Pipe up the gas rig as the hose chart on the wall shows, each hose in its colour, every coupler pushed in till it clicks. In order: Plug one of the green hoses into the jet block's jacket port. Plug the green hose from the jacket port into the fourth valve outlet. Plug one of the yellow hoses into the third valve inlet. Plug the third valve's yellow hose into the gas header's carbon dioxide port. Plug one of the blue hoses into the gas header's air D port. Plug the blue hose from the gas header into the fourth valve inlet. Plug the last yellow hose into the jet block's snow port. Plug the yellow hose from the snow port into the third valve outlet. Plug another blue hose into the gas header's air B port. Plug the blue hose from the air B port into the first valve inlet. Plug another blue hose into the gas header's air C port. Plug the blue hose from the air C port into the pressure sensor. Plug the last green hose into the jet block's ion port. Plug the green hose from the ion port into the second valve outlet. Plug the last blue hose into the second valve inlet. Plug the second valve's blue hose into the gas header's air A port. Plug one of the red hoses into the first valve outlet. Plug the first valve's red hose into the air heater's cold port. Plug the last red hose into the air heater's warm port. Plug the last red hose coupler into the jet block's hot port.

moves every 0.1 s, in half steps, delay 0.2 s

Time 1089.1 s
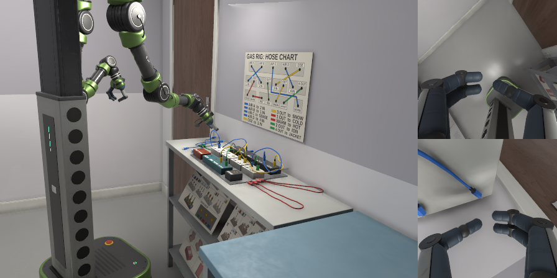C514 R510608740543569559446467578016t500483629i512516631m488516630e435543646 L358570750484594530594524477016t500517630i512484631m488484630e327556666

hold
R501504498500498500500
hold
hold
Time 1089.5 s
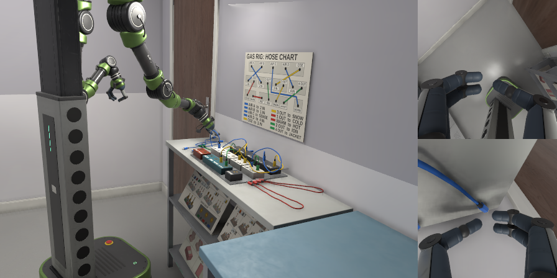C514 R511615740541571558441472576016t500483629i512516631m488516630e438540651 L358570750484594530594524477016t500517630i512484631m488484630e327556666

R498498499
hold
hold
R497512496
R496524495
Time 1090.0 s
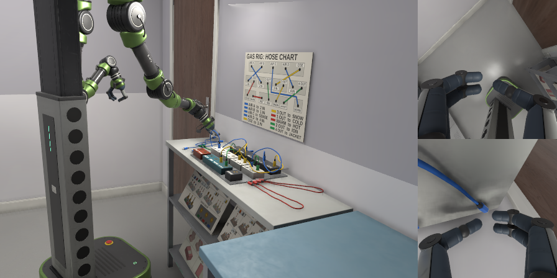C514 R511616741540571558440472575016t500483629i512516631m488516630e438540651 L358570750483594530594524477016t500517630i512484631m488484630e327556666

R496528495
R497522496
R499512497
hold
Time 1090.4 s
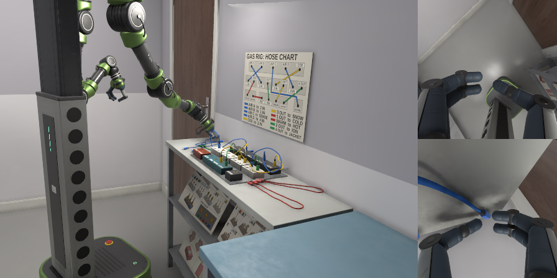C514 R510619740540571558440472575016t500483629i512516631m488516630e439539652 L358570750484594530594524477016t500517630i512484631m488484630e327556666

R499500497
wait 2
Rt500505500i500495500m500495500
R499500497
Rt500505500i500495500m500495500
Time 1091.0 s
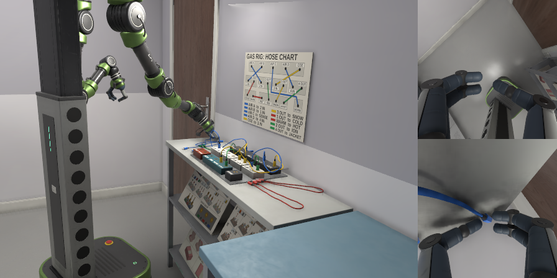C514 R510620740540571558440472575015t500483629i512516631m488516630e439538653 L358570750484594530594524477016t500517630i512484631m488484630e327556666

Rt500505500i500495500m500495500
Rt500501500i500497500m500495500
Rt500499500i500500499m500495500
Rm500495500
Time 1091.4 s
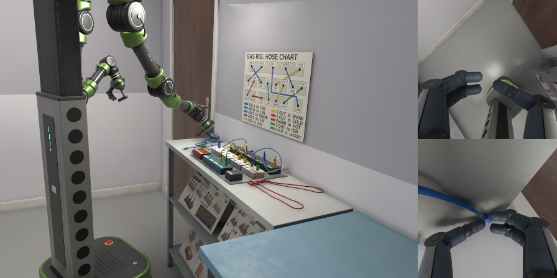C514 R510620740540571558440472575005t500489630i512512631m488509631e439538653 L358570750484594530594524477016t500517630i512484631m488484630e327556666

Rt500503498i500497498m500500499
Rt500506497i500495498m500500498
Rt500506497m500500498
Ri500494498
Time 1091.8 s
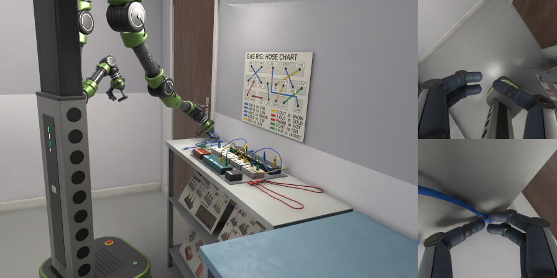C514 R510621740540571558440472575003t500488629i512512630m488506630e440538653 L358570750483594530594524477016t500517630i512484631m488484630e327556666

R499500497t500503499
hold
hold
hold
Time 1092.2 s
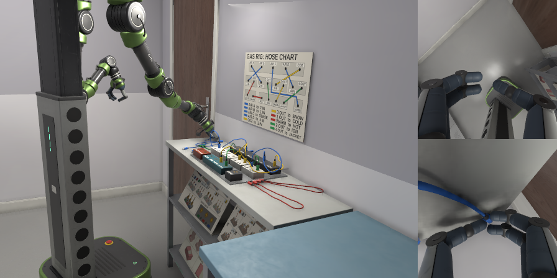C514 R510620740540571558440472575001t500491628i512512631m488506629e440538653 L358570750484594530594524477016t500517630i512484631m488484630e327556666

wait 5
R499496497
R499488497
R498478499i500493496
R500468500t500501500i500494497m500500501
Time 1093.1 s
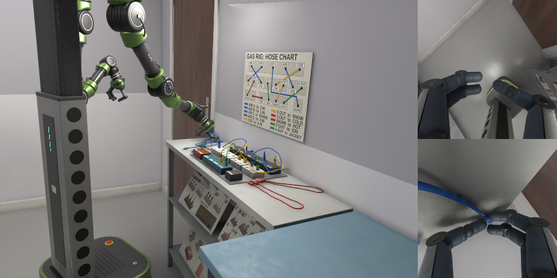C514 R510620740540571558440472575001t500491628i512512631m488506629e440538653 L358570750484594530594524477016t500517630i512484631m488484630e327556666

R498468499t500500501i500495497m500501501
R499478497
hold
hold
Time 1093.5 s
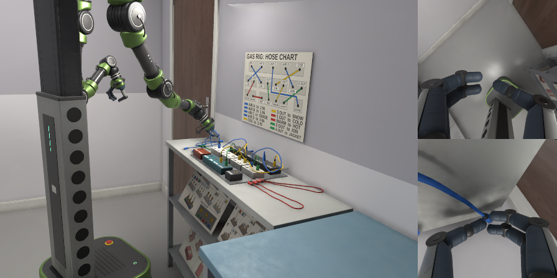C514 R510617740540571558440472575002t500490629i512512631m488506629e438540651 L358570750483594530594524477016t500517630i512484631m488484630e327556666

hold
hold
R483498485
R465498471
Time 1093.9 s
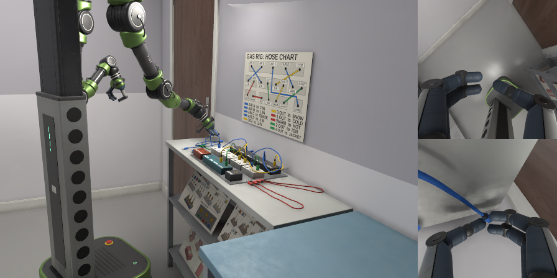C514 R510616740540571558440472575003t500489630i512512631m488507630e438540650 L358570750483594530594524477016t500517630i512484631m488484630e327556666

R446502457
R436500449
R432502445t500502499
R431502447
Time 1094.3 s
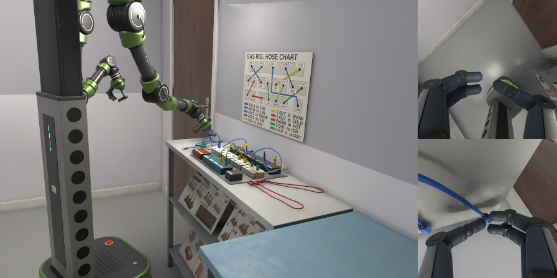C514 R505616736540571558440472575003t500489630i512512631m488507630e434544645 L358570750483594530594524477016t500517630i512484631m488484630e327556666

R437502452t500503498i500495497
R448502460i500494497m500499500
R466502474i500495497
Rt500501499m500501500
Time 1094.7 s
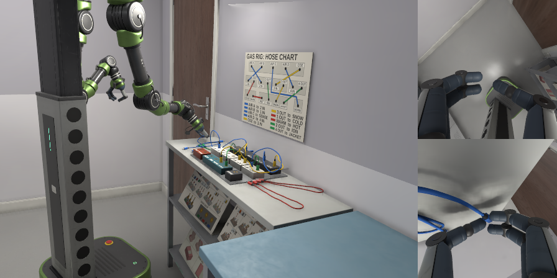C514 R494616728540571558440472575003t500490630i512512631m488507630e426551634 L358570750484594530594524477016t500517630i512484631m488484630e327556666

Rt500501500
hold
R499498497i500496498
hold
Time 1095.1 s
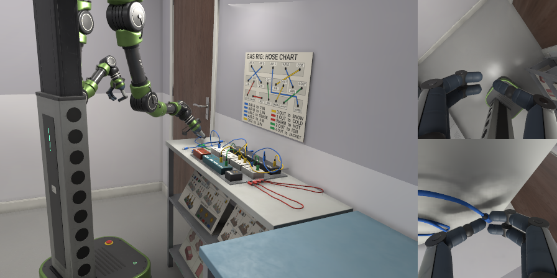C514 R491616725540571558440472575003t500489630i512512631m488507630e423553629 L358570750484594530594524477016t500517630i512484631m488484630e327556666

hold
Rt500504498i500495497m500498500
Rt500506497i500493496m500497499
hold
Ri500492496m500498499
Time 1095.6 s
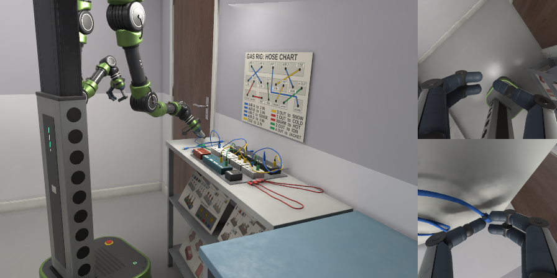C514 R491616725540571558440472575003t500489630i512512631m488507630e423553629 L358570750484594530594524477016t500517630i512484631m488484630e327556666

Ri500491495m500498499
hold
hold
hold
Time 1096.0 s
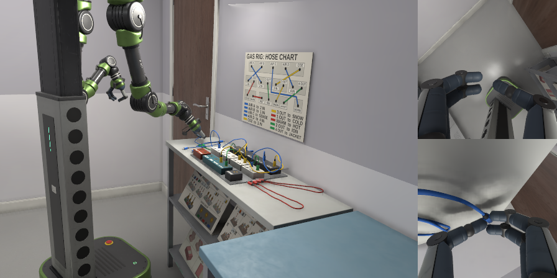C514 R491616725540571558440472575000t500491629i512512631m488504628e423553629 L358570750484594530594524477016t500517630i512484631m488484630e327556666

hold
R498508499
R498518499
R498522499
R499518497
R499510497
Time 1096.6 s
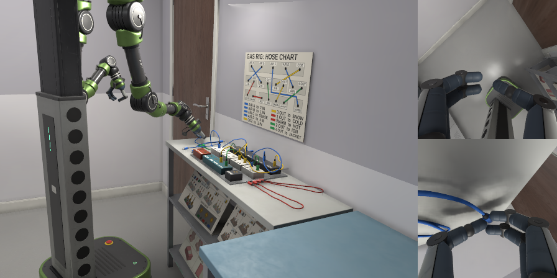C514 R491618725540571558440472575000t500491629i512512631m488504628e424553630 L358570750484594530594524477016t500517630i512484631m488484630e327556666

hold
hold
hold
Rt500502499i500495497
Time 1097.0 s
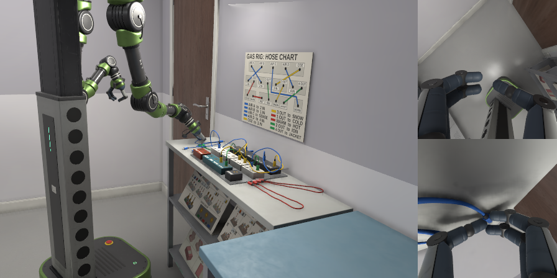C514 R491620725540571558440472575000t500491629i512512631m488504628e424552630 L358570750484594530594524477016t500517630i512484631m488484630e327556666

Rt500500499i500499500
Rt500498500i500502500m500502500
Rt500497500i500503500m500503500
Rt500496500i500504499m500505500
Rt500494500i500505500m500509501
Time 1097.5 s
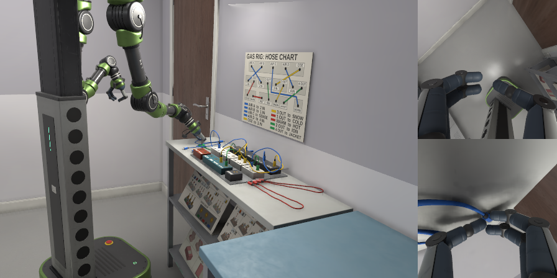C514 R491620725540571558440472575002t500490629i512513632m488504628e424552630 L358570750484594530594524477016t500517630i512484631m488484630e327556666

Ri500502499m500509501
Rm500507502
hold
Ri500499500m500502501
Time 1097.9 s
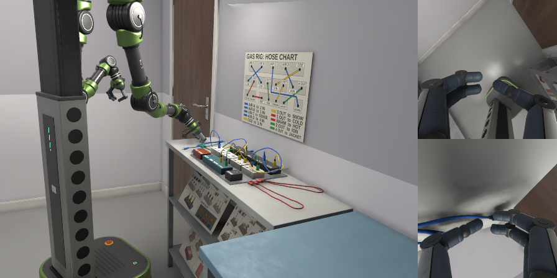C514 R491620725540571558440472575014t500484629i512517631m488514629e424552630 L358570750484594530594524477016t500517630i512484631m488484630e327556666

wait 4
R499496497
R499488497
R499480497
R499472497
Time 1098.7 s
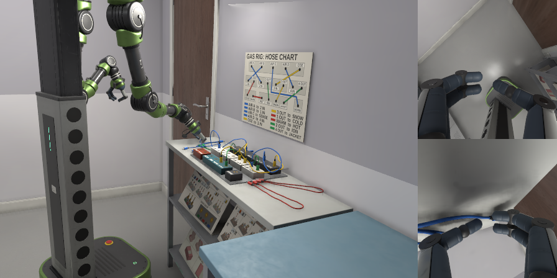C514 R491620725540571558440472575015t500483629i512516631m488515630e424553630 L358570750484594530594524477016t500517630i512484631m488484630e327556666

R499472497
hold
hold
hold
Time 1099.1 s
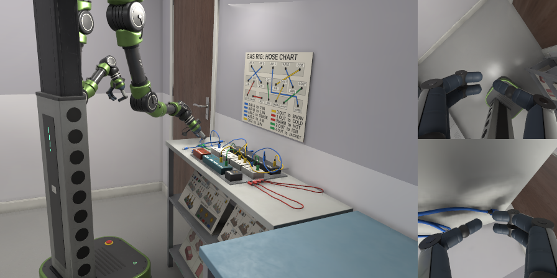C514 R491616725540571558440472575015t500483629i512516631m488515630e423553629 L358570750484594530594524477016t500517630i512484631m488484630e327556666

hold
R503500513500490500500
R506504523500478500500
R509506531500468500500
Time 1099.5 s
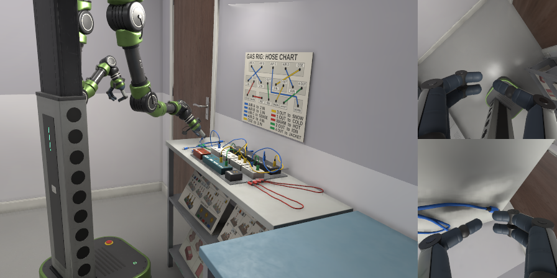C514 R491615725540571558440472575015t500483629i512516631m488515630e423553629 L358570750484594530594524477016t500517630i512484631m488484630e327556666

R510510532500462500500
R510510530500458500500
R508510524500456500500
R505510516500456500500
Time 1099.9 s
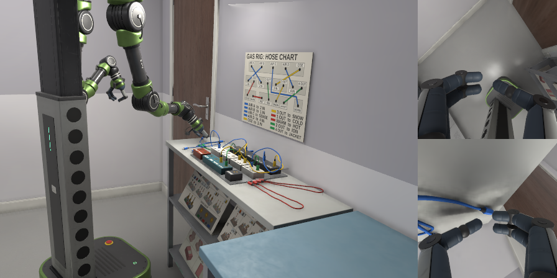C514 R492617731529571564428472564015t500483629i512516631m488515630e425552631 L358570750484594530594524477016t500517630i512484631m488484630e327556666

R504512509500458500500
R503512504501470498500
R502512501
hold
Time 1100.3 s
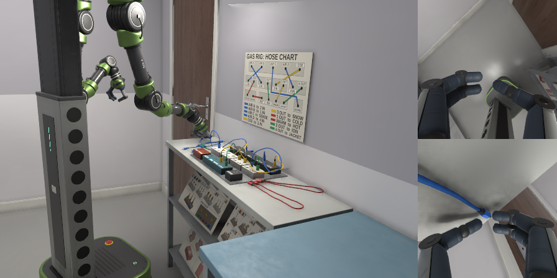C514 R493619734511571569414472543015t500483629i512516631m488516630e429551631 L358570750484594530594524477016t500517630i512484631m488484630e327556666

hold
hold
R499500497t500504500i500496500m500496500
R499502497i500495500
Rt500505500i500495500m500495500
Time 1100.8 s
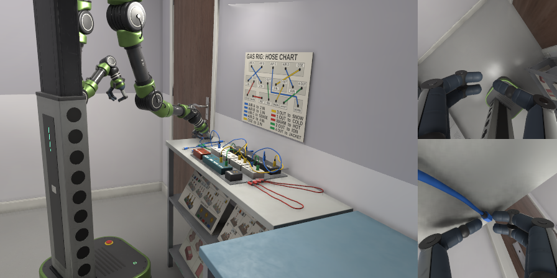C514 R493620734510571570413472540015t500483629i512516631m488515630e429551631 L358570750484594530594524477016t500517630i512484631m488484630e327556666

R499504497t500505500i500495500m500495500
Rt500505500i500495500m500495500
Rt500499500i500499500m500495500
Rm500495500
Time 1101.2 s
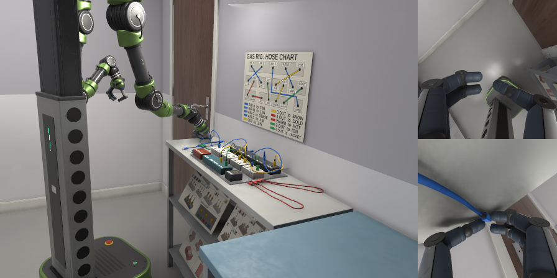C514 R493620734510571570413472540004t500489630i512512631m488509630e429551632 L358570750484594531594524477016t500517630i512484631m488484630e327556666

Rt500502499i500498499m500501500
Rt500505498i500497499m500500499
Rt500507497i500495498m500499498
hold
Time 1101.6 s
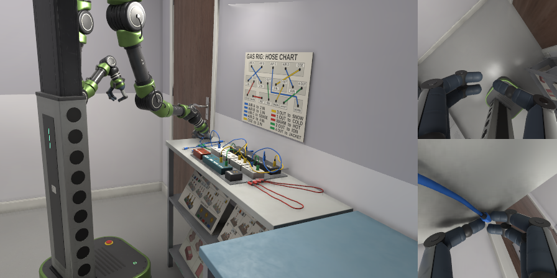C514 R493621734510571570413472540004t500489629i512513630m488506630e429551632 L358570750484594530594524477016t500517630i512484631m488484630e327556666

R499502497t500504498
R499494497t500503499
R499484497
R499472497i500493497
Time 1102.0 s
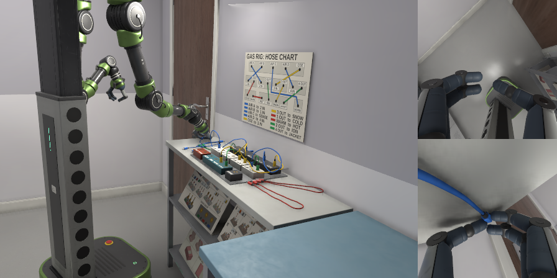C514 R493621734510571570413472540001t500491628i512513631m488505629e429551632 L358570750484594531594524477016t500517630i512484631m488484630e327556666

R498464499t500501500i500494498m500501501
R496472498t500500501i500495498m500502501
R498484499
Rt500501500
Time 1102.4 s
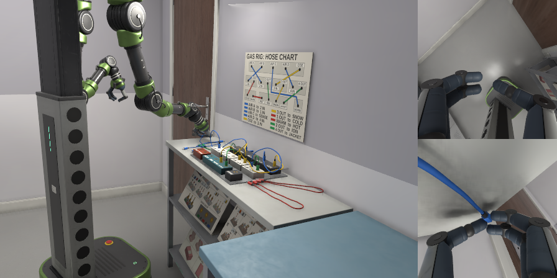C514 R493616734510571570413472541001t500491629i512513631m488506629e428552630 L358570750483594530594524477016t500517630i512484631m488484630e327556666

Rt500501499
hold
R499498497
hold
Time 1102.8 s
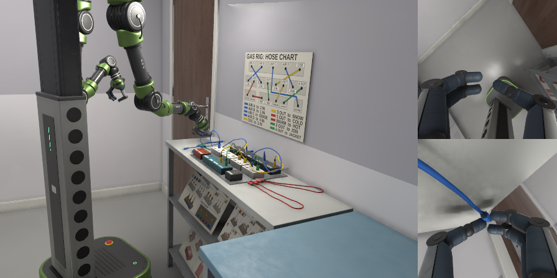C514 R493616734510571570413472540003t500490630i512512631m488507629e428552630 L358570750483594530594524477016t500517630i512484631m488484630e327556666

hold
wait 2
R499510497
R499522497
R499526497
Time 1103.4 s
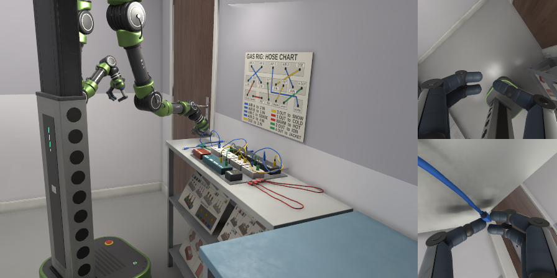C514 R493615734510571570413472540003t500490630i512512631m488507629e428552630 L358570750484594530594524477016t500517630i512484631m488484630e327556666

R500520500
R498512499
hold
hold
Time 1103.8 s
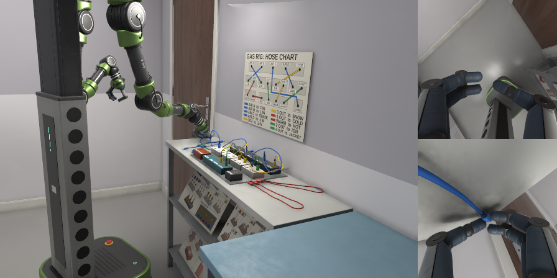C514 R493620734510571570413472540003t500490630i512512631m488507629e429551631 L358570750484594530594524477016t500517630i512484631m488484630e327556666

hold
Ri500497498
Rt500501500i500499499
Rt500499500i500501500m500501500
Rt500497500i500502500m500503500
Rt500496500i500504500m500504500
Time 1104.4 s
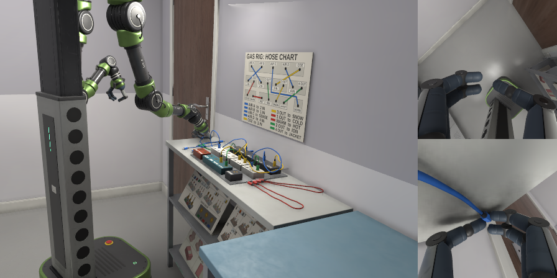C514 R493620734510571570413472540003t500489630i512513631m488507629e429551631 L358570750484594530594524477016t500517630i512484631m488484630e327556666

Rt500495500i500505500m500506500
Rt500495500i500502500m500506501
Rt500497500m500505501
hold
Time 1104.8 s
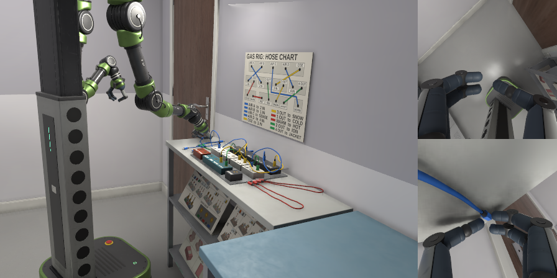C514 R493620734510571570413472540010t500486630i512516631m488510629e429551631 L358570750484594530594524477016t500517630i512484631m488484630e327556666

Ri500499499
hold
Rm500501500
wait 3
R501492498
R499484497
R499474497
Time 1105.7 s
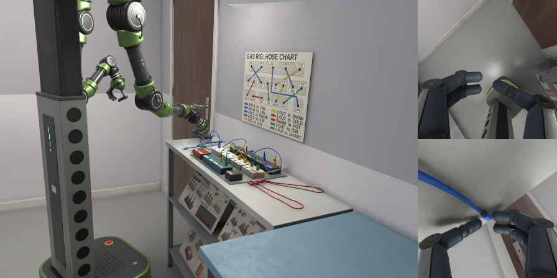C514 R493620734510571570413472540016t500483630i512516630m488516630e429551631 L358570750484594530594524477016t500517630i512484631m488484630e327556666

R499470497
R498476499
R498486499
hold
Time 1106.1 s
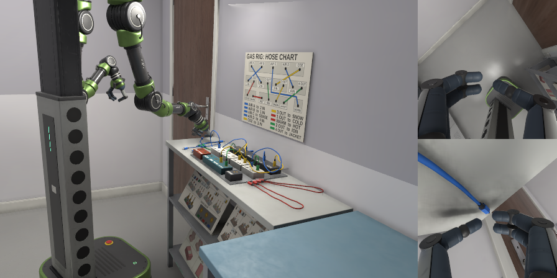C514 R493616734510571570413472540016t500483630i512516630m488516630e428552630 L358570750484594530594524477016t500517630i512484631m488484630e327556666

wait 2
R499506497
R499514497499502502500
R498520499497502501500
R498522499497502501500
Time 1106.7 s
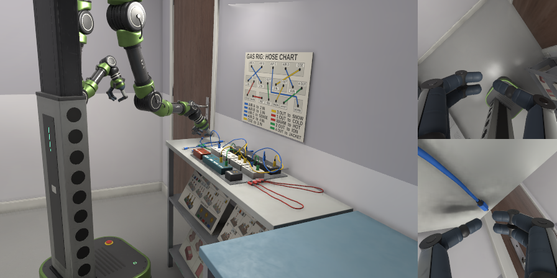C514 R493616734510571570413472540016t500483630i512516630m488516630e428552630 L358570750484594530594524477016t500517630i512484631m488484630e327556666

R498520499
R499516497
R499510497
R499506497
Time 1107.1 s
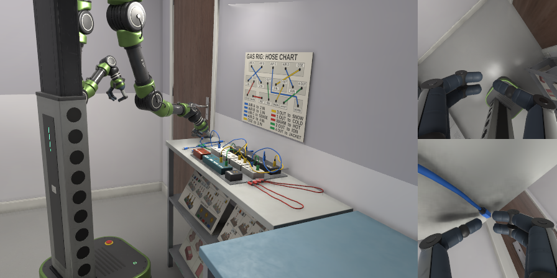C514 R493619734510572569413472542016t500483630i512516630m488516630e429551632 L358570750484594530594524477016t500517630i512484631m488484630e327556666

hold
hold
hold
Rt500505500i500495500m500495500
hold
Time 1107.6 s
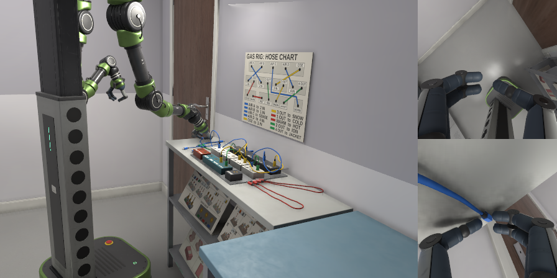C514 R493620734510572569413472542015t500483630i512516630m488516630e429551632 L358570750484594530594524477016t500517630i512484631m488484630e327556666

Rt500505500i500495500
Rt500505500i500495500m500495500
Rt500501500i500499500m500495500
Rm500495500
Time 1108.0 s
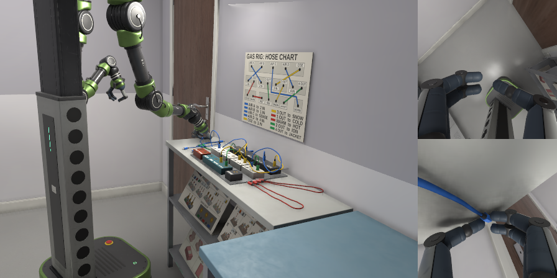C514 R493621734510572569413472542007t500488630i512512631m488511630e429551632 L358570750484594530594524477016t500517630i512484631m488484630e327556666

Rt500499499m500495500
Rt500503498i500498499m500500499
Rt500505498i500496499m500500499
Rt500506497i500495498m500500498
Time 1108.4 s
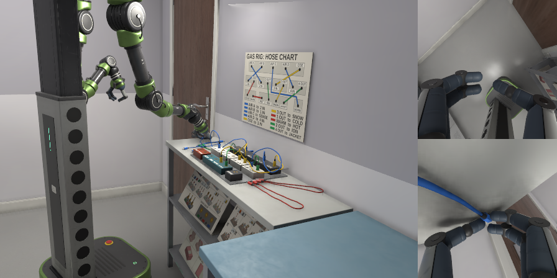C514 R493621734510572569413472542004t500488629i512513631m488506630e429551632 L358570750484594530594524477016t500517630i512484631m488484630e327556666

hold
Rt500504498
Rt500503499
hold
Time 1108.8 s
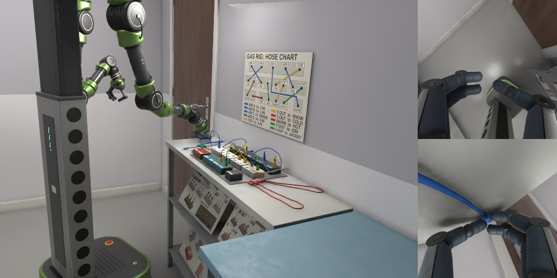C514 R493621734510572569413472542001t500491628i512513631m488506629e429551632 L358570750484594530594524477016t500517630i512484631m488484630e327556666

hold
hold
hold
hold
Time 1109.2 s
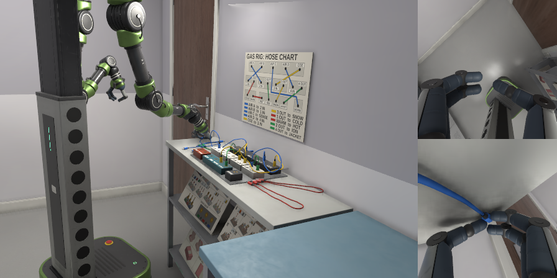C514 R493621734510572569413472542001t500491629i512513631m488506628e429551632 L358570750484594530594524477016t500517630i512484631m488484630e327556666

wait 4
R498498499t500501499i500497498
R498496499t500499500i500499500
Rt500498500i500502500m500502500
Rt500497500i500503500m500503500
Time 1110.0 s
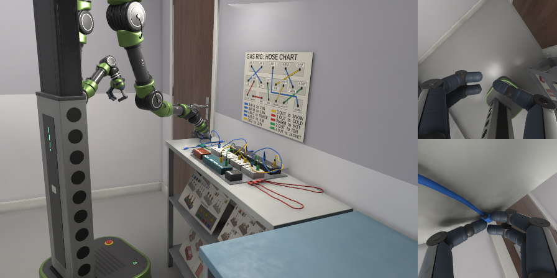C514 R493620734510572569413472542001t500491629i512513631m488506628e429551632 L358570750484594530594524477016t500517630i512484631m488484630e327556666

R501490498t500497500i500504500m500505500
R501484498t500495500i500505500m500507501
R501476498i500501500m500507501
R498476499t500496501m500505502
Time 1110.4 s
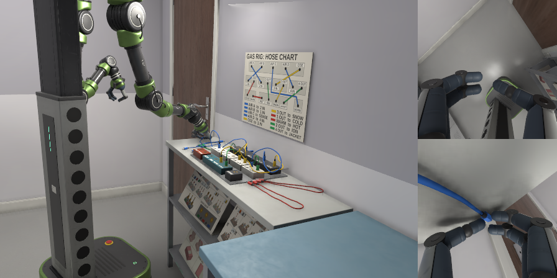C514 R492620734510572569413472542007t500488629i512515631m488508628e429551632 L358570750483594530594524477016t500517630i512484631m488484630e327556666

R498480499m500503501
Rt500499500
hold
hold
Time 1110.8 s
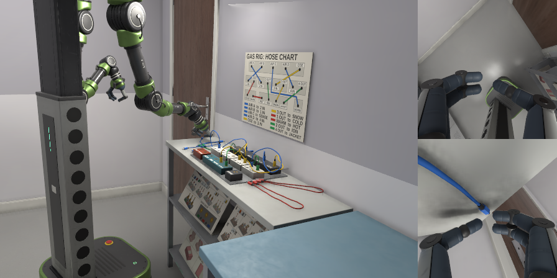C514 R493617734510572569413472542015t500483630i512517631m488515630e428551631 L358570750484594530594524477016t500517630i512484631m488484630e327556666

hold
R498510495500504504500
R496520491501506507500
R496524491
R496518494501504503500
